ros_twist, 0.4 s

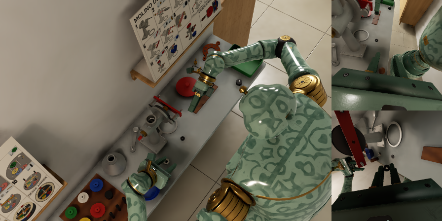R 445 -69 907, -4 80 -60, 12 -59 -80, 18. L 370 182 934, -1 -79 -61, -100 2 0, 37. Base. Camera -13 539 2315, 34 -34 -88, -79 -61 -7

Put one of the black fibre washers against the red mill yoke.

right_twist: {linear: {x: 0.015, y: -0.005, z: 0.042}, angular: {x: 0.62, y: 0.24, z: -0.13}}
right_gripper: {position: 0.000}
left_twist: {linear: {x: 0.000, y: 0.000, z: 0.000}, angular: {x: 0.00, y: 0.00, z: 0.00}}
left_gripper: {position: 0.037}
cmd_vel: {linear: {x: 0.000, y: 0.000}, angular: {z: 0.000}}
